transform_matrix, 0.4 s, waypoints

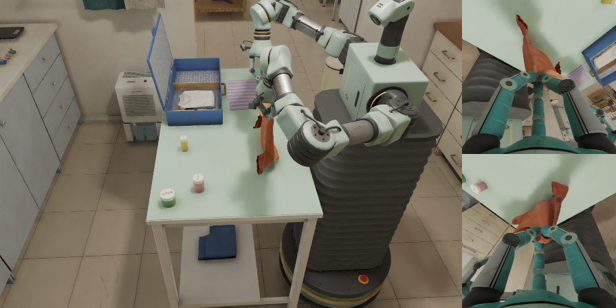R 412 -135 1139, 1 31 -95, -96 -25 -9, 4, tips 0 -6 148, 9 7 149, -11 7 147. L 412 73 1138, 1 -31 -95, 97 -24 8, 3, tips 0 7 149, 9 -6 148, -9 -6 148. Base. Camera 573 1094 1855, -3 -75 -66, -100 4 -1
right matrix: 0.263 -0.965 0.007 0.412 -0.918 -0.249 0.309 -0.135 -0.296 -0.087 -0.951 1.139; gripper: 0.004; thumb: 0.000 -0.006 0.148; index: 0.009 0.007 0.149; middle: -0.011 0.007 0.147
left matrix: 0.253 0.967 0.006 0.412 0.922 -0.239 -0.306 0.073 -0.295 0.083 -0.952 1.138; gripper: 0.003; thumb: 0.000 0.007 0.149; index: 0.009 -0.006 0.148; middle: -0.009 -0.006 0.148
base: 0.000 0.000 0.000

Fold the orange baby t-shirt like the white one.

right matrix: 0.258 -0.966 0.001 0.354 -0.882 -0.235 0.408 -0.134 -0.395 -0.106 -0.913 1.197; gripper: 0.000; thumb: 0.000 0.005 0.142; index: -0.005 -0.003 0.141; middle: 0.001 0.000 0.140
left matrix: 0.253 0.967 0.003 0.353 0.883 -0.230 -0.409 0.074 -0.395 0.106 -0.913 1.196; gripper: 0.000; thumb: 0.000 -0.006 0.142; index: -0.004 0.003 0.140; middle: 0.005 0.003 0.140
